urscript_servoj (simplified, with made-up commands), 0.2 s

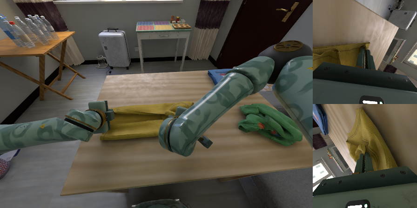R joints 115 19 -115 137 106 -139 109, 461 -136 39, 64 -32 -69, -62 31 -72, 4. L joints 82 49 -83 137 59 -109 30, 531 174 31, 72 0 -69, 69 1 72, 5. Torso joints 164. Base. Head -6 49. Camera 228 -8 411, 66 -6 -75, -10 -100 0
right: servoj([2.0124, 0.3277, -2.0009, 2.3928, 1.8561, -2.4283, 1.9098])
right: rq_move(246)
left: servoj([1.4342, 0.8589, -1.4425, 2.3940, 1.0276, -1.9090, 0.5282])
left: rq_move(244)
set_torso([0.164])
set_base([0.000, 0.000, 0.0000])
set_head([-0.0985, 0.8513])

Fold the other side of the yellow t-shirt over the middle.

right: servoj([2.0127, 0.3275, -2.0014, 2.3928, 1.8563, -2.4284, 1.9107])
right: rq_move(245)
left: servoj([1.4334, 0.8573, -1.4431, 2.3978, 1.0302, -1.9169, 0.5345])
